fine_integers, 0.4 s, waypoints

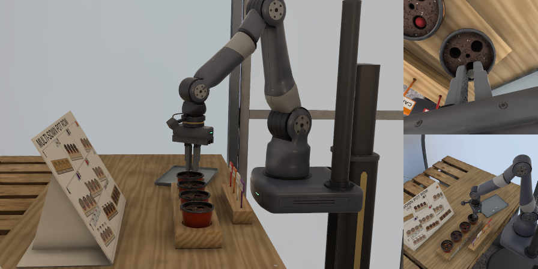R 387 155 100, 1 0 -100, 86 -51 1, 11. Base. Camera 501 1541 447, -10 -98 -18, -100 10 2
38747,15462,9988,27259,15517,79,1148,0,0,0

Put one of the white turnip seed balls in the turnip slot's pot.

38684,15489,8688,27304,15546,138,867,3,-9,2
